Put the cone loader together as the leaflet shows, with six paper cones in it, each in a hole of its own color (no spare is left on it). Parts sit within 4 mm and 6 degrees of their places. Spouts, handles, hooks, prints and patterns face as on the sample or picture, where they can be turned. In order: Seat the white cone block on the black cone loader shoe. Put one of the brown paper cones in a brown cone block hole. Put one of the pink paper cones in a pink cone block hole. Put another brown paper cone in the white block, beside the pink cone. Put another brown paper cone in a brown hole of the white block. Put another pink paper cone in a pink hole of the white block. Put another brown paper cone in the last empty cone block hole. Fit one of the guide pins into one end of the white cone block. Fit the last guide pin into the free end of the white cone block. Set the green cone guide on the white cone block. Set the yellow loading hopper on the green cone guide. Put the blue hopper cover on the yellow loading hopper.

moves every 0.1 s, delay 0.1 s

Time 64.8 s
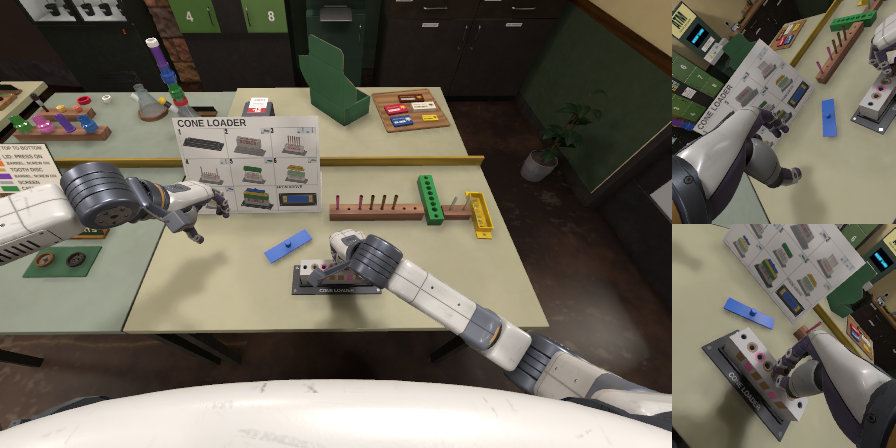C556 R504656327498600501463498593001t515537624i524551626m506554625r490541562l479539556e586627266 L434625334500600500460500408060t515491624i524416626m506416625r490460566l478461560e364565255 E500555

hold
hold
hold
hold
Rt500503499m500498499r500500499
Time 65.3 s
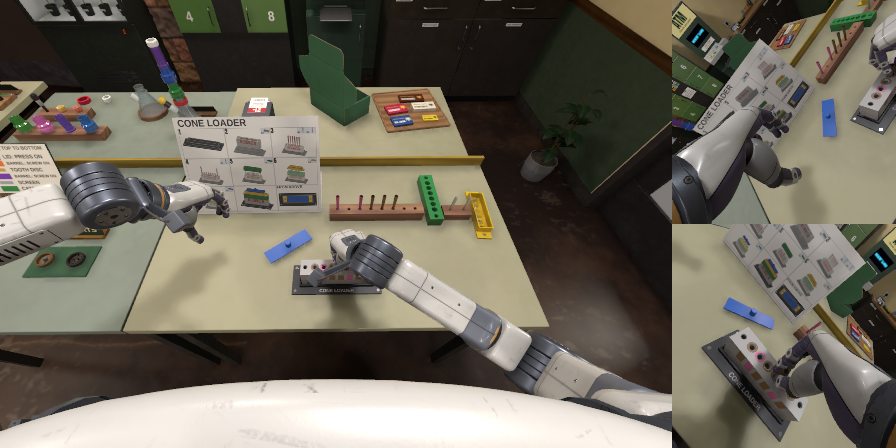C556 R504656327498600501463498593001t515537624i524551626m506554625r490541562l479539556e586627266 L434625334500600500460500408060t515491624i524416626m506416625r490460566l478461560e364565255 E500555

R500499500t500501500i500499500m500499500
Rt500499500i500501500m500501500r500500501
R500498500t500497500i500504500m500503500r500500501
R500492500t500495500i500506500m500505500e501497506
R501484502t500488500i501518499m500514500r500500501l500500501
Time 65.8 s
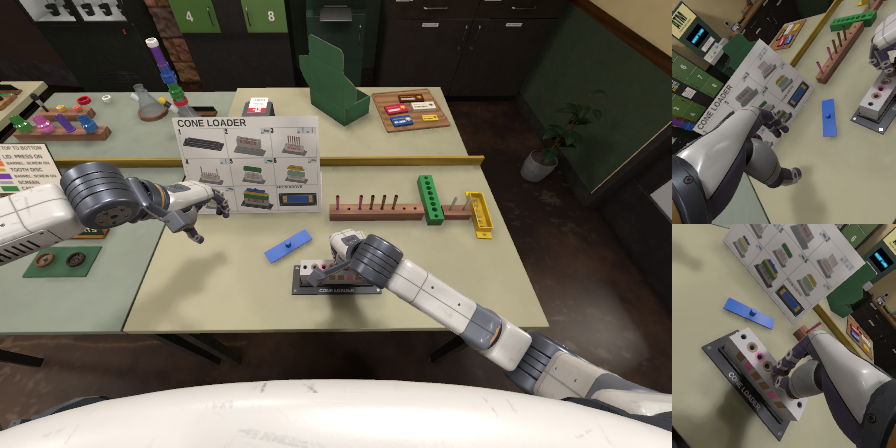C556 R504655327498600501463498593003t515535625i523551626m507556625r490540563l479539556e586627266 L434625334500600500460500408060t515491624i524416626m506416625r490460566l478461560e364565255 E500555

R508477512t500492500i501520499m500511500r500500502l500500502
R517476523t500496500i500512498m500506500
R527481535499500499500i500504500r500500502l500500502
R532489541i500499500
R535495545
